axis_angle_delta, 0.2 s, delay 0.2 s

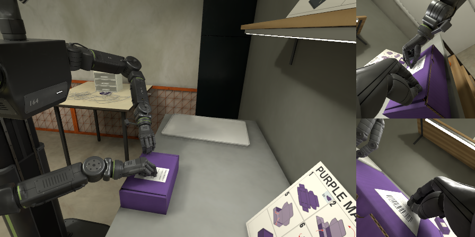R 503 -23 906, 61 29 -74, 66 32 68, 0, tips 13 41 102, 21 44 106, 5 43 106, -8 34 52, -18 33 47. L 429 104 909, 17 -34 -92, -39 84 -38, 0, tips 8 -40 99, 15 -38 102, 1 -43 104, -11 -42 102, -23 -44 92. Base. Camera 687 -594 1392, -15 90 -40, 98 18 3

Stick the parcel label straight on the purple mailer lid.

right position: -2.2 0.5 -0.4; rotation: -0.45 0.87 -0.19 0.6; gripper: 0.1; thumb: -0.1 0.0 0.0; index: -0.2 -0.5 -0.2; middle: -0.1 -0.6 -0.3; ring: 0.0 0.0 0.0; little: 0.0 0.0 0.0
left position: 0.0 0.2 -1.0; rotation: 0.52 0.85 0.10 0.7; thumb: 0.5 -0.3 -0.1; index: 0.3 0.1 0.0; middle: 0.3 0.6 -0.2; little: 0.0 0.0 0.0
base: 0.0 0.0 0.0
